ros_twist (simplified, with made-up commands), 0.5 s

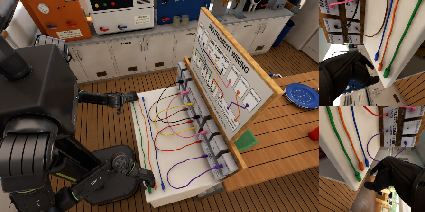R 325 -287 849, 0 -66 -75, 100 0 0, 12, tips 13 22 105, 13 57 105, 6 36 62, -8 34 55, -18 33 50. L 328 258 848, 0 66 -75, -100 1 0, 13, tips 13 -21 104, 13 -57 105, 6 -37 62, -9 -34 55, -18 -33 49. Base. Camera 353 -406 1661, 13 56 -82, 97 -24 -1

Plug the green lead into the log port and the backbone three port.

right_twist: {linear: {x: 0.001, y: 0.002, z: -0.019}, angular: {x: 0.00, y: 0.00, z: -0.02}}
right_gripper: {position: 0.013}
right_thumb: {thumb_x: 0.000, thumb_y: 0.000, thumb_z: 0.000}
right_index: {index_x: 0.000, index_y: 0.000, index_z: 0.000}
right_middle: {middle_x: 0.000, middle_y: 0.000, middle_z: 0.000}
right_ring: {ring_x: 0.000, ring_y: 0.000, ring_z: 0.000}
right_little: {little_x: 0.000, little_y: 0.000, little_z: 0.000}
left_twist: {linear: {x: -0.005, y: -0.003, z: -0.015}, angular: {x: 0.00, y: 0.00, z: 0.07}}
left_gripper: {position: 0.013}
left_thumb: {thumb_x: 0.000, thumb_y: 0.000, thumb_z: 0.000}
left_index: {index_x: 0.000, index_y: 0.000, index_z: 0.000}
left_middle: {middle_x: 0.000, middle_y: 0.000, middle_z: 0.000}
left_ring: {ring_x: 0.000, ring_y: 0.000, ring_z: 0.000}
left_little: {little_x: 0.000, little_y: 0.000, little_z: 0.000}
cmd_vel: {linear: {x: 0.000, y: 0.000}, angular: {z: 0.000}}
